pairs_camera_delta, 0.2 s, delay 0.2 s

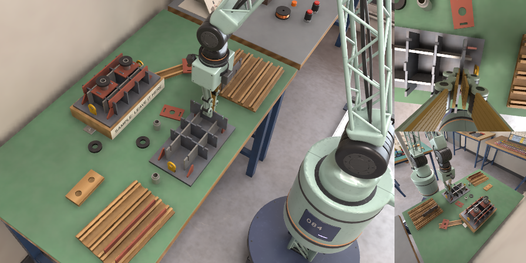R 40 -75 1407, -3 60 80, 55 -66 51, 5. Base. Camera 2001, 3 -60 -80

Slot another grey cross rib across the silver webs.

position x=+0 y=+10 z=+15 rotation rx=+0.0 ry=-0.1 rz=+0.1 grip=-5 | base forward=+0 left=+0 turn_left=+0.0
